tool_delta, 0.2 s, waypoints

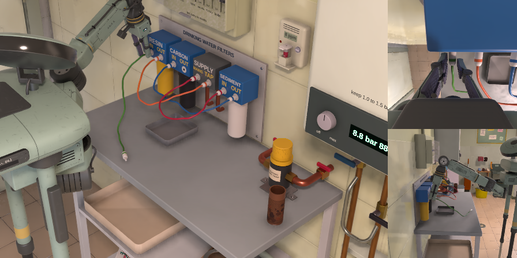R -177 976 2051, 17 96 24, 66 7 -75, 21. Base. Camera 1190, 0 54 84, 100 0 0

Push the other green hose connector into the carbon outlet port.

R495501482500500502509 B500500500
